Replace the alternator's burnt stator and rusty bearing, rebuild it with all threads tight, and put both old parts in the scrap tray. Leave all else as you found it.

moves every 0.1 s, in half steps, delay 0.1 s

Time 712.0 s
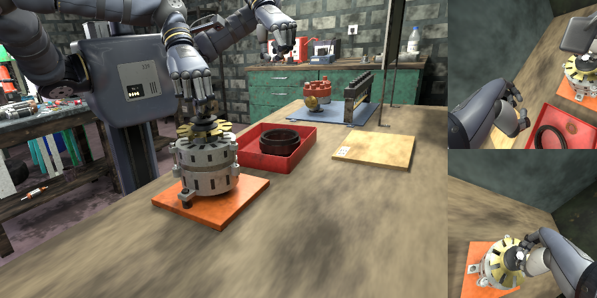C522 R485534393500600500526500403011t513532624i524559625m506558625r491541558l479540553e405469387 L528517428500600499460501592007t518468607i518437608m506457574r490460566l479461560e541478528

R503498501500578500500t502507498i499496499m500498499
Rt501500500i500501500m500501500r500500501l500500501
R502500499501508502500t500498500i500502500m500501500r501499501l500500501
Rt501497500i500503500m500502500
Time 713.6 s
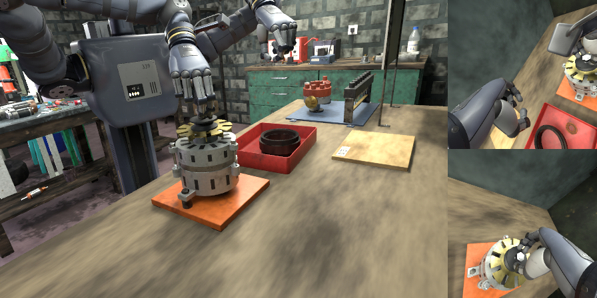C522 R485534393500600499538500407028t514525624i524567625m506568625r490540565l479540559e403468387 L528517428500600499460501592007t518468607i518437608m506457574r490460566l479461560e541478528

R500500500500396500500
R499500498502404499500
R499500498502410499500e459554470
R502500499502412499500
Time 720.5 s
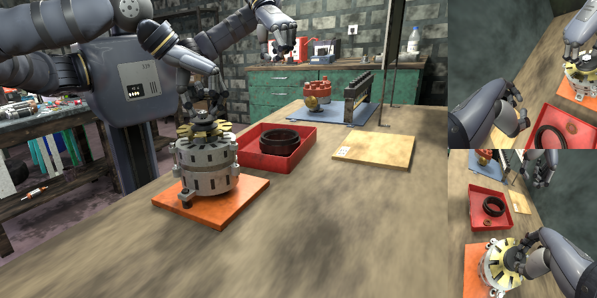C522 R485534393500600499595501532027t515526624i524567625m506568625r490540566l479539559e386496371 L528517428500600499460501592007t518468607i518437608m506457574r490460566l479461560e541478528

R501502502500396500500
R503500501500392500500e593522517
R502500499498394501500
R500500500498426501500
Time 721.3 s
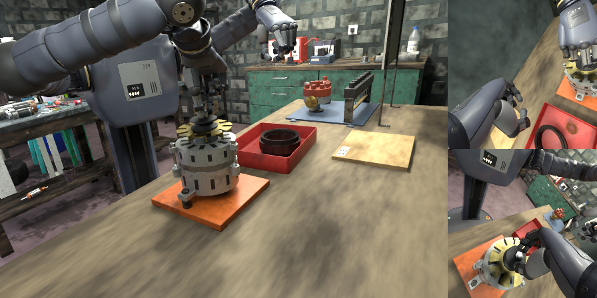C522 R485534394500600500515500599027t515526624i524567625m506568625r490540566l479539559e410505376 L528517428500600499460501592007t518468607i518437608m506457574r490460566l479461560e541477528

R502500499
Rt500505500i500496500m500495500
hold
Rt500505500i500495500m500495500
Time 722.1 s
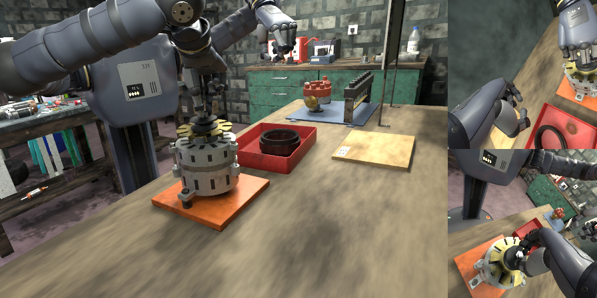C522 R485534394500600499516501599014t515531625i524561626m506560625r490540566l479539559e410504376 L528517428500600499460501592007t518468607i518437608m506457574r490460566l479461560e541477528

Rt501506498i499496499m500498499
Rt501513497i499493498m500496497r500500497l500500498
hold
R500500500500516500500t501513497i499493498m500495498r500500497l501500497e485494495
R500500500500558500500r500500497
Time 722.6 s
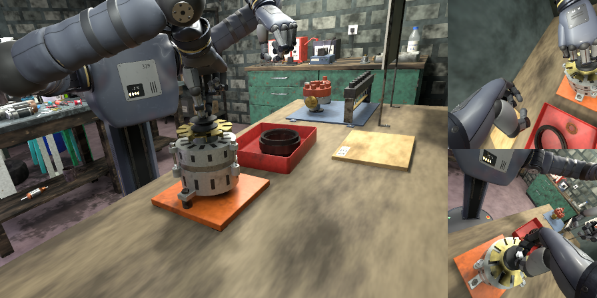C522 R486534394500600499516501599012t515532624i524561626m506558625r490540564l479539558e410504376 L528517428500600499460501592007t518468607i518437608m506457574r490460566l479461560e541477528

R498500501500594500500r500500497l501501498e412490474
R497500499501608497500r500500497l500500498
R498500501501606497500t502513496r500500497l500500498e417468489
R501500502501598497500t503515495i498492497m499494497l500500498e432446501
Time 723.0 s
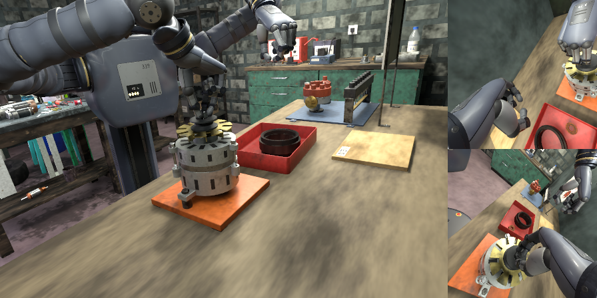C522 R485534393500600499569501573011t514533624i524560626m507558625r490540560l479540555e395502371 L528517428500600499460501592007t518468607i518437608m506457574r490460566l479461560e541478528

R501500502500592500500t503516495i498491497m499493497r500501498l500501498
R501500502500590500500t503517494r500501498l500501498
R501500502501588497500e488438519
R501500502501588497500r499501499l500501499
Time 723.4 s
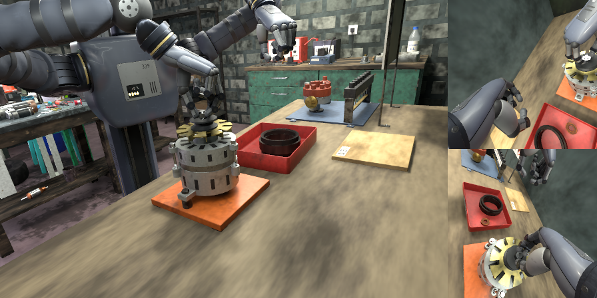C522 R485534393499600499600501510011t514533624i524560625m506557625r490540558l479540552e384490373 L528517428500600499460501592007t518468607i518437608m506457574r490460566l479461560e541477528

R501500502500588500500
R503500503501592502500
R504500501501600502500t504517495i499491497r500502499e569444539
R504500501498606501500
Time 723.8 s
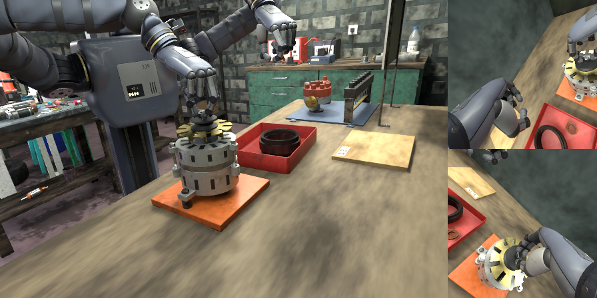C522 R485534393500600500584500446011t513533624i524560625m506557625r490541557l478541551e388478378 L528517428500600500460501592007t518468607i518437608m506457574r490460566l479461560e541478528

R504500501498610501500
R504500501498610501500e596470555
R504500501498610501500
R504500501499602503500t504514496i498494498m500496498e585486554
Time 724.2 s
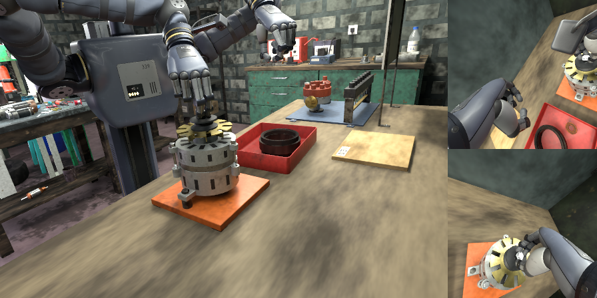C522 R485534393501600500520500402011t513532624i524559625m506557625r490543556l478541551e406469388 L528517428500600499460501592007t518468607i518437608m506457574r490460566l479461560e541478528

R504500501501564502500t502505499i499498499m500498499
R504500501500524500500t500499500i500501500m500501500
R502500499t501498500i501502500m500501500
Rt501497500i501503500m500503500
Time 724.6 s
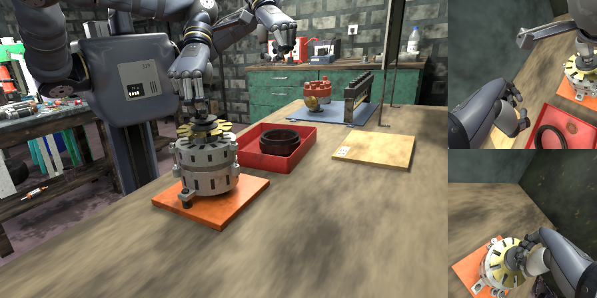C522 R485534394501600499471500404013t512532624i524560625m506559625r490543556l478541551e417467395 L528517428500600499460501592007t518468607i518437608m506457574r490460566l479461560e541477528

Rt501496500i500504500m500504500
Rt502494500i500506500m500509500r500498504l500499501
Rt502496500i499505500m500507500r500499504l501498505
Rt502499500r500498507l500499504
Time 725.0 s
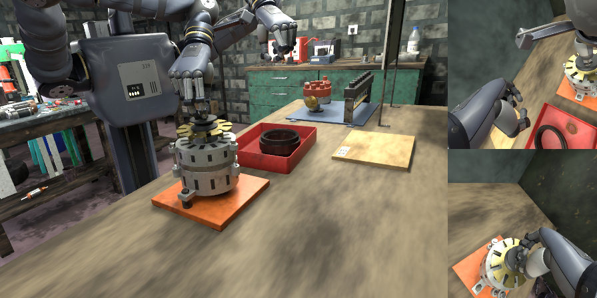C522 R486534394501600499471500404023t513526625i524565625m506564625r490542557l478541551e418468395 L528517428500600499460501592007t518468607i518437608m506457574r490460566l479461560e541477528

Rl500499503
R500500500501492502500r500499505l500500502
R500500500501454502500r500500502
R500500500500414500500r500500502l501500502e433496467
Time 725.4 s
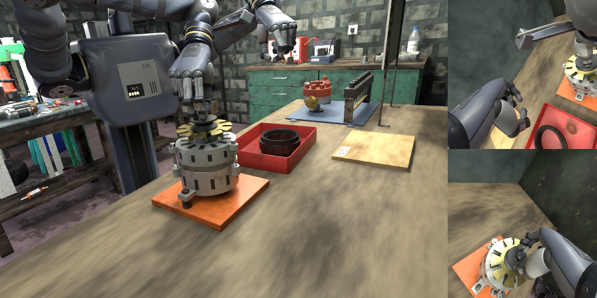C522 R485534394500600500473500404028t515525625i524568625m506568625r490540564l478539556e418468395 L528517428500600499460501592007t518468607i518437608m506457574r490460566l479461560e541477528

R497498499500396500500
R496498501500392500500l500500502e410518450
R498500501500392500500
R500500500500392500500l500500501
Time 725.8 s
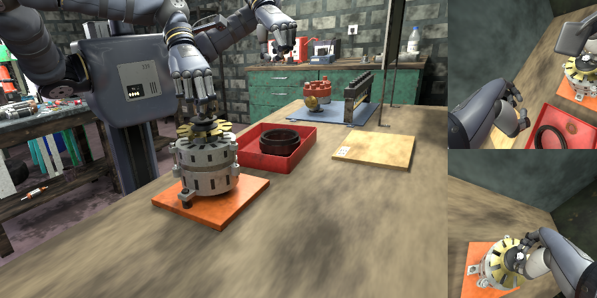C522 R485534394499600500544500410028t515525625i524568625m506568625r490540566l479539558e401469386 L528517428500600499460501592007t518468607i518437608m506457574r490460566l479461560e541478528

R500500500502400499500e426550459
R500500500502406499500
R500500500502410499500
R502500499502412499500
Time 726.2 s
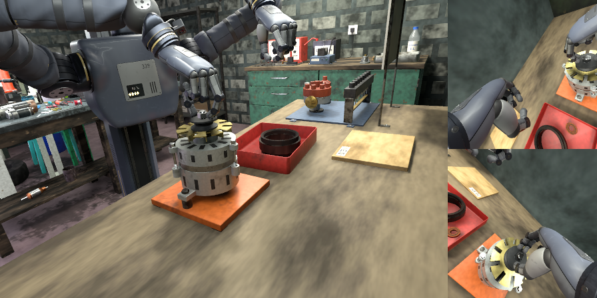C522 R485534394499600499594500465028t515525625i524568625m506568625r490540566l478539559e386479377 L528517428500600499460501592007t518468607i518437608m506457574r490460566l479461560e541477528

R501500497500414500500e501584472
R501500497500412500500
R499502498500410500500
R500500500500404500500
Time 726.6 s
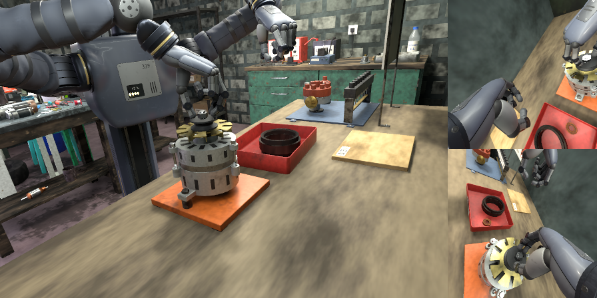C522 R485534393499600500595501530028t515525625i524568625m506568625r490540566l478539559e386495371 L528517428500600499460501592007t518468607i518437608m506457574r490460566l479461560e541478528

R501502502500396500500
R503502501500392500500e589522517
R502500499500392500500
R501498502500422500500
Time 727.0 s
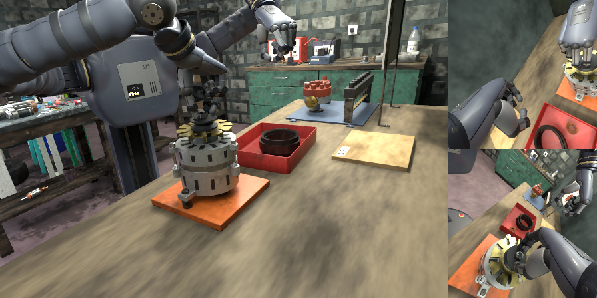C522 R485534393500600500548500588028t515525625i524568625m506568625r490540566l478539559e401504373 L528517428500600499460501592007t518468607i518437608m506457574r490460566l479461560e541478528

R499500503498466501500
hold
Rt500502500i500498500m501498500
Rt500506500i500495500m501495500
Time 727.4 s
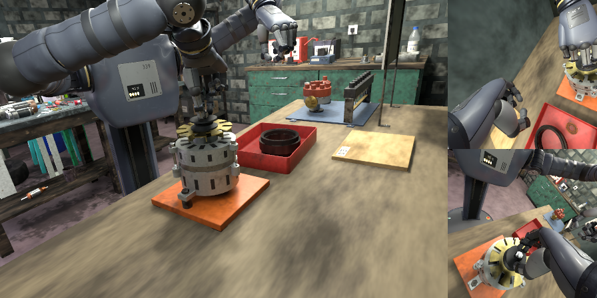C522 R485534394500600500515500599028t515525625i524568625m506568625r490540566l478539559e410505376 L528517428500600499460501592007t518468607i518437608m506457574r490460566l479461560e541478528

Ri500495500m500495500
Rt500505500i500495500m500495500
Rt500505500i500495500m500495500
Rt500500499i500495500m500495500
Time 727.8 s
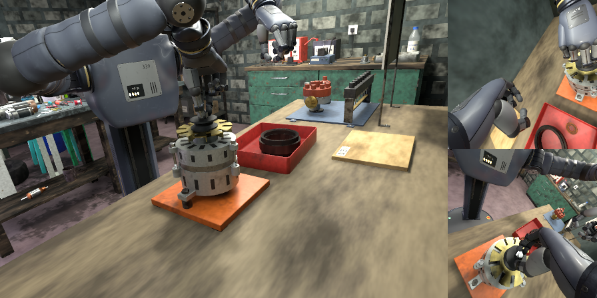C522 R485534394500600500515500599018t515530625i524563625m506563625r490540566l478539559e410504376 L528517428500600499460501592007t518468607i518437608m506457574r490460566l479461560e541478528

Rt500499500i500499500m500495500
Rt501504499i500498499m500499499
Rt501512497i499495498m500497498r500500499l501500499
Rt502516496i499493498m499496498r500500497l501500497
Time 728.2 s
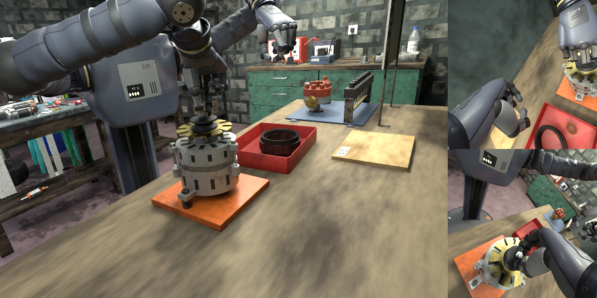C522 R485534394500600500515500599015t515530625i524561626m507559626r490540566l478539559e410504376 L528517428500600499460501592007t518468607i518437608m506457574r490460566l479461560e541478528

R500500500500502500500
R500500500500532500500t502513496m500495498r500500497l500500497
R500500500500576500500i498492497r500500497e424490477
R498500501499602498500r500500497l500501498
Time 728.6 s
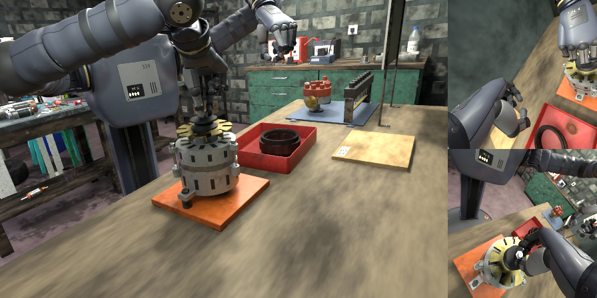C522 R486534393500600499525501597011t515533624i524561626m506558625r490540563l479539556e408505375 L528517428500600499460501592007t518468607i518437608m506457574r490460566l479461560e541478528

R498498501499608498500r500500497l501501498
R501498502501602497500t502514496r500500497l500501498e423464494
R501498502501596497500t503516495i498491497m499495497l500501498e440442505
R501498502501592497500t503517494i498490497m499494497r500501498l500501498
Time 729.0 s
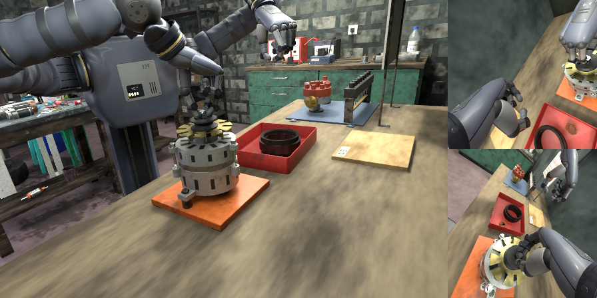C522 R485534393500600499585501552011t514533624i524560625m507558625r490540559l479541553e389499371 L528517428500600499460501592007t518468607i518437608m506457574r490460566l479461560e541478528

R501498502502588499500t503518494
R501498502500588500500r500501499
R503498501500588500500r499501499e518436526
R503498503500590500500
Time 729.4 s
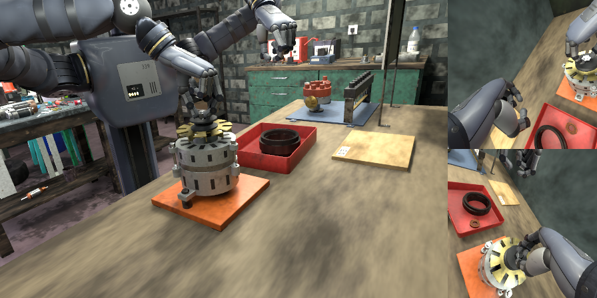C522 R485534393500600500599500487011t514533624i524560626m506558624r490541557l479542551e384486374 L528517428500600500460501592007t518468607i518437608m506457574r490460566l479461560e541478528

R503498501500596500500
R504498501500602500500r500502499e574448539
R504500501500608500500
R504498501498610501500e596462553
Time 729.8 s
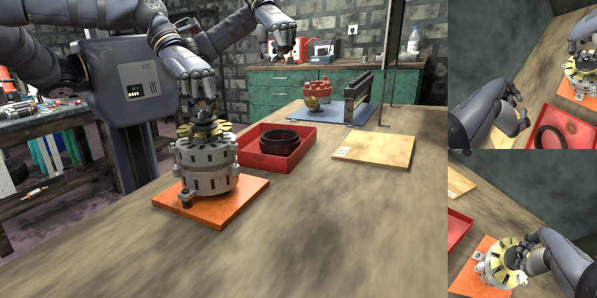C522 R485534393500600501567500426011t513533624i524560626m506558625r490542557l478542551e394474381 L528517428500600500460501592007t518468607i518437608m506457574r490460566l479461560e541478528

R504498501498610501500
R504500499499610503500e592484556
R504498499501590502500t503510498i499495499m500497499e573488550
R503498501500548500500t501501500i500499500m500499500
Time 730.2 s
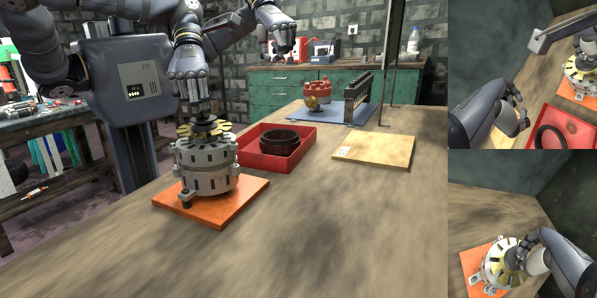C522 R485534394501600500492500400011t512533624i524560625m506558625r490543556l478542551e413468392 L528517428500600499460501592007t518468607i518437608m506457574r490460566l479461560e541478528

Rt501499500i500502500m500501500
R502500499501502502500t501498500i500503500m500502500
Rt501497500i500504500m500504500
Rt502495500i500506500m500507500r500499502l500499502
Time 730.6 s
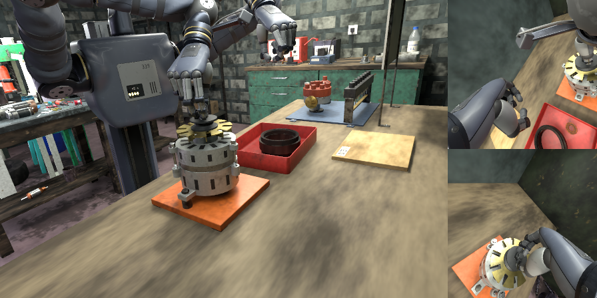C522 R485534393501600499471499404016t511530625i524562626m506560625r490543556l478542551e418467395 L528517428500600499460501592007t518468607i518437608m506457574r490460566l479461560e541478528

Rt503495500m500506500r500497503
Rt502497500r500498506l500498505
Rt501500500m501502500r500499505l500499503
Rt501501500r500499504
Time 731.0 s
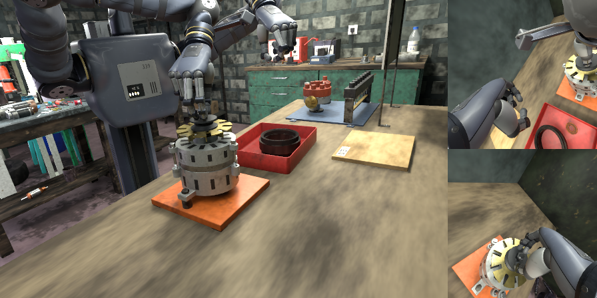C522 R486534393500600499471499404027t514525625i524567626m506567625r490540560l478540554e418468395 L528517428500600499460501592007t518468607i518437608m506457574r490460566l479461560e541478528

Rr500500502l501500502
Rr500500502
Rr500500502
Rr500500502l500500502
hold
Lt500500501i500500502
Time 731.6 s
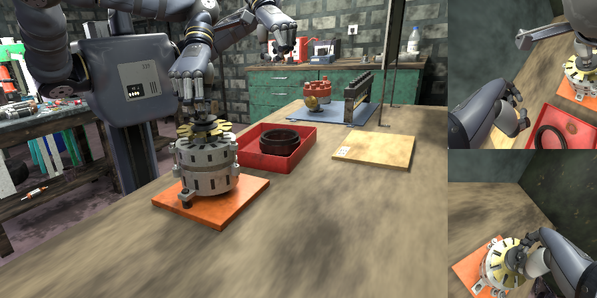C522 R485534394500600500471500404027t515526625i524567626m507568625r490540566l479539559e418468395 L528517428500600499460501592007t518468607i518437608m506457574r490460566l479461560e541478528

Lt500506508i498492510
Lt500521517i497476517
Lt501534515i498468513
Lt500533507i500468503
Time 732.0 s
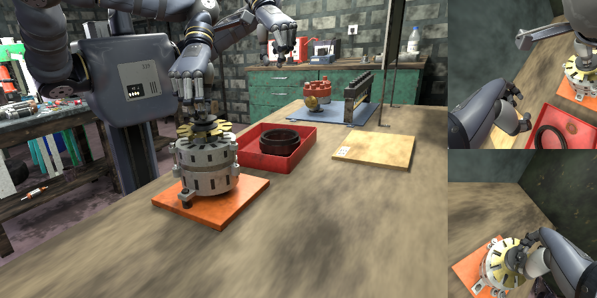C522 R485534394500600499471500404027t515526625i524567626m507568625r490540566l478539559e418468395 L528517428500600499460501592030t518482620i515419624m506457574r490460566l479461560e541478528

Lt498521500
Lt497511498
Lt498505499
hold
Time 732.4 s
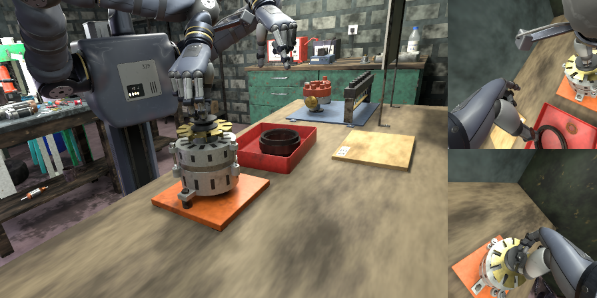C522 R485534394500600499471500404027t515526625i524567626m507568625r490540566l478539559e418468395 L528517428500600499460501592070t516510623i515394623m506457574r490460566l479461560e541478528

hold
R498500501500486500500 L495502498497498503500t500490502i500510502
R498500501500472500500 L490504495494496506500t500483502i500518502
R498498501500466500500 L489504493495494508500t500489502i500511502m500500499r500500499
R498498501500466500500 L489504493495494508500t500499500i500502500m499500500r499500500
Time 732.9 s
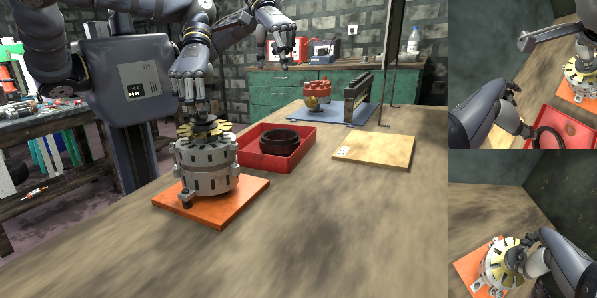C522 R485534394500600499481499402027t515526625i524567626m507568625r490540566l478539559e416467394 L527518428498600497458502591057t515503625i515405625m506457574r490460566l479461560e541478529

R498500501502466499500 L489504493492494507500t500498500i500503500m499500500r500500501
R500500500502460499500e466500482 L487506494491494510500t500499499i500503499m500500501r500500501
R499500498500438500500 L480510490486490516500t500497500i500503500m501500500
R497500499500414500500 L472514487482486521500t500497500
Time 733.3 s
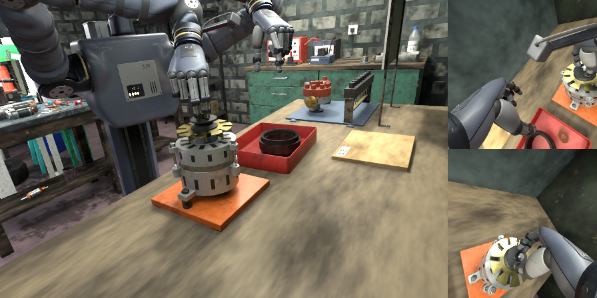C522 R485534394500600500509500400027t515526625i524567626m507568625r490540566l478539559e409468390 L524519426491599491454504589049t515498625i515411625m506457574r490460566l479461560e542479529

R498500501500402500500e415528454 L466516482480484522500t500492500i500510500m500500499r500500499l500500499
R498500501500398500500 L465516481480484522500t500498500i500501500m499500500l501500500
R498500501500400500500e424546459 L468516482479484525500t500493500i500506500m500500499
R500500500502404499500 L470516483479484525500t500502500i500495500m500500501
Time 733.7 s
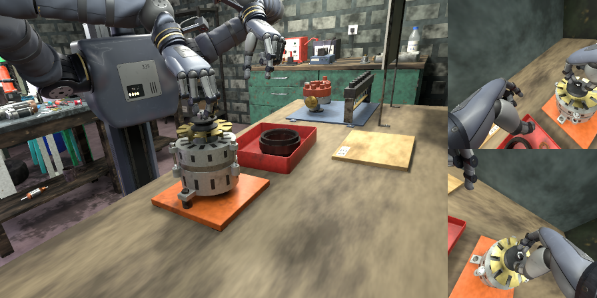C522 R485534394499600500571500430027t515526625i524567626m507568625r490540566l478539559e393473381 L517522422478594476443508582041t515493625i515417625m506457574r490460566l479461559e543483530

R502500499502408499500 L471516485480486522500
R501500497501412497500 L471514485482486521500e504510494
R501500497499414498500e494580472 L471514485484486521500e505508490
R500500500500412500500e520608472 L471516485482486521500e508516487
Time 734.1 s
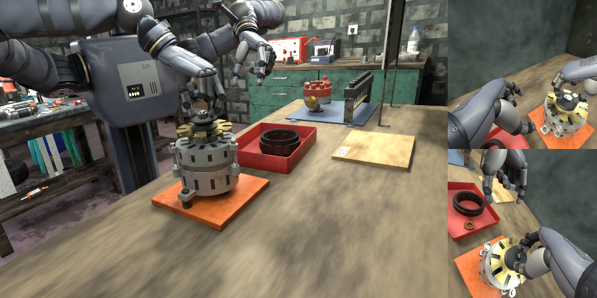C522 R485534394500600500600500492027t515526625i524567626m507568625r490540566l478539559e383485374 L510525417466585459433509574044t515494625i515412626m506457575r490460566l479461559e545486529

R499502498501406502500e540598481 L470518483480484522500
R501502497500402500500 L469518484481484524500m500500499
R501500502499414498500 L466518482479484525500
R499500503499452498500 L466520482479484525500
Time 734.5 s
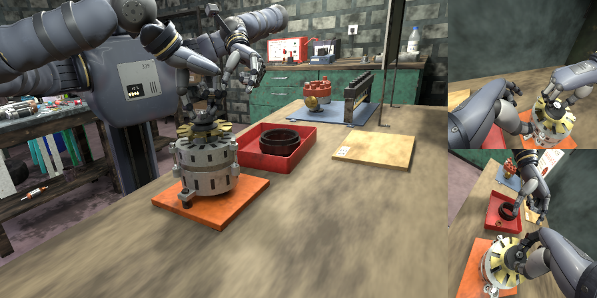C522 R485534393500600500582500558027t515526625i524567626m507568625r490540566l478539559e391504370 L503528413459572444424507564045t515494625i515412625m506457575r490460566l479461559e546490525

L467520480479484525500t500499500i500502500
L468520477480486522500t500491500i500509500m500500499r500500499l500500499
R500500500 L470520477485488516500t500498500i500503500m500500501r500500501l499500500
L474518475493494509500t500501500i500497500m500500501r500500501
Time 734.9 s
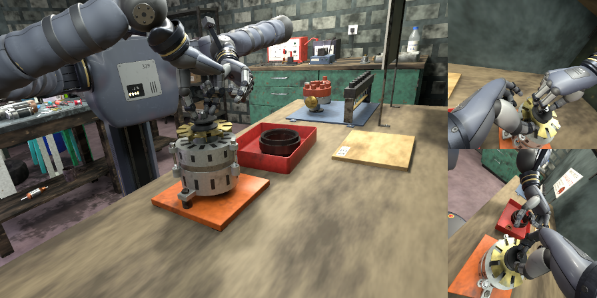C522 R485534394501600500568500574027t515526625i524567626m507568625r490540566l478539559e395506371 L496532408455554429416502555041t516492625i515415626m506457574r490460565l479461559e549500516

L475518473l500500501e498534454
L476520470e496546453
L481522471e493542456
L483520472
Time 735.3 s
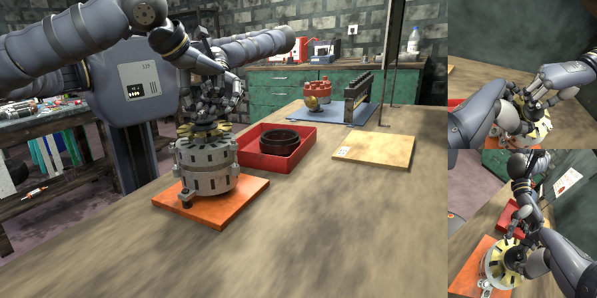C522 R485534394501600500568500574027t515526625i524567626m507568625r490540566l478539559e395506371 L490536402455550426415500552043t515493625i515413626m506457575r490460566l478461560e548508505

L486516478
L491508488
hold
hold
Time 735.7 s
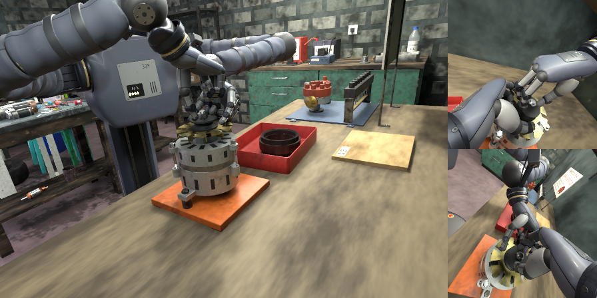C522 R485534394501600500568500574027t515526625i524567626m507568625r490540566l478539559e395506371 L487540397455550426415500552044t515493625i515412626m506457575r490460566l479461560e547512499

Lt500496500i500504500
hold
Li500504500
Lt500497500i500505500
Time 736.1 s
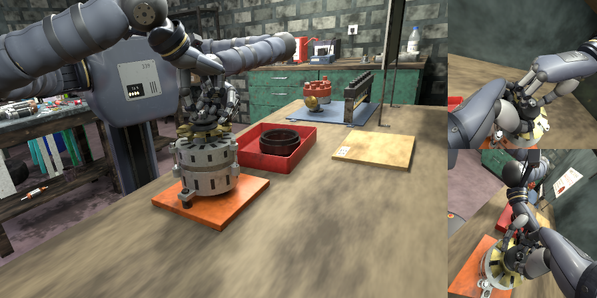C522 R485534394501600500568500574027t515526625i524567626m507568625r490540566l478539559e395506371 L487540397455550426415500552039t515490625i515416626m506457575r490460566l479461560e547512499

Li500505500
Lt500497500i500505500
Lt500497500i500505500
Lt500497500i499500500
Lt500498500i500503500
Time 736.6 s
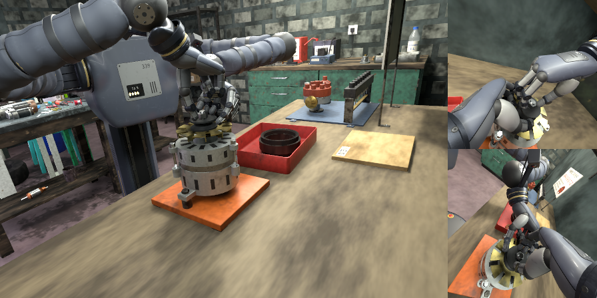C522 R485534394501600500568500573027t515526625i524567626m507568625r490540566l478539559e395506371 L487540397455550426415500552032t515486625i515422626m506457575r490460566l479461560e547512499

Lt500488498i501513498m500500498r500500498l500499498
Lt501479496i502523495m500500497r500500497l501500497
Lt502475495i503526494m500500497r500500497l501500497
Lm500500497r500500497l501499497
L498500501t502473494i504527493m500500497r500500497l501499497
Lm500500497r500500497
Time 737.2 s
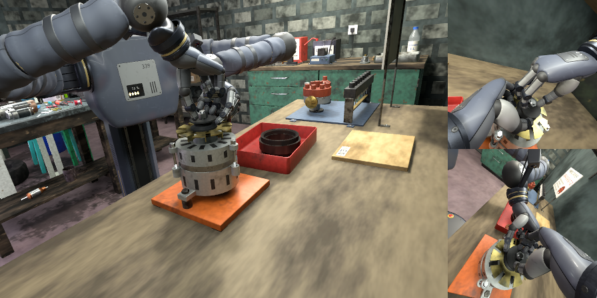C522 R485534394501600500568500574027t515526625i524567626m507568625r490540566l478539559e395506371 L487540397455550426415500552030t515485624i515424625m506456570r490460562l479460556e547512499

Li503527493m500500497r500500497l500500498
hold
Lm500500497r500499497l500500498
hold
R497500499 Lm500500497l500499498
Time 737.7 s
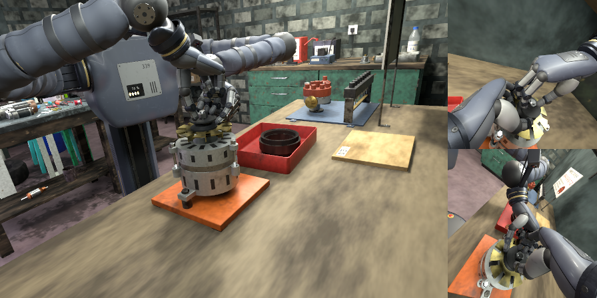C522 R485534394501600500568500574027t515526625i524567626m507568625r490540566l478539559e395506371 L487540397455550426415500552029t515484624i515424625m506456566r490459558l479460553e547512499

Lm500499498r499499499
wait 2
Rt500506500i500494500m500495500 Lm500499499r500499499l500499500
hold
Rt500506500i500493500m500495500
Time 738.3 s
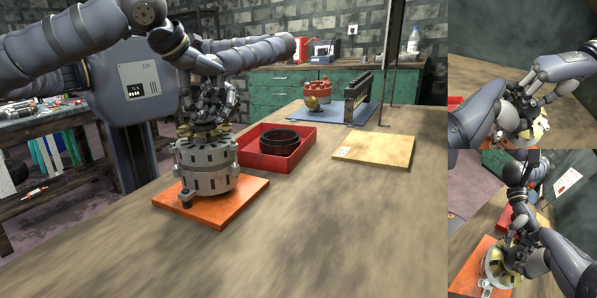C522 R485534393501600500568500574024t515527625i524566626m507567625r490540566l478539559e395506371 L487540397455550426415500552030t515484624i515424625m506455563r490458557l478459551e547512499

Rt500505500m500495500
Rt500503500i500499499m500499500
Rt501508497i499494498m500497498r500500499
Rt502517493i498490496m499492496r500500497l501500498
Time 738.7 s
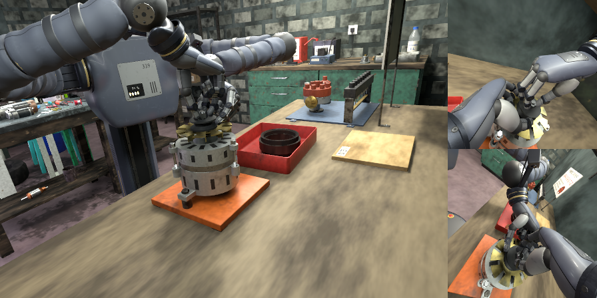C522 R485534394501600500568500574015t515532625i524562626m507563626r490540566l478539559e395506371 L487540397455550426415500552030t515484624i515424625m506455563r490458556l478458551e547512499

Rt502518493
R500498500500516500500i498490497m499492497r500500497l501500497
R500498500500554500500r500500497
R500498500500586500500r500500497l500500498e444466497
